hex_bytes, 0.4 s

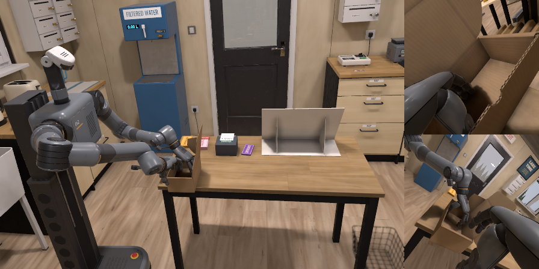R -204 764 1170, 12 95 27, 34 -30 89, 70, tips 17 3 124, 27 89 125, 6 90 125, -16 90 121. L -165 900 1402, -3 100 1, -88 -3 47, 70, tips 17 -3 124, 27 -90 125, 6 -90 125, -16 -90 121. Base. Camera 1725, -4 44 90, 100 8 0

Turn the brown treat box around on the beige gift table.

80080080080080080044B8008008008008008008008008008008008007FB7F98BD800800800455800800800800800800800800800800800800800800800
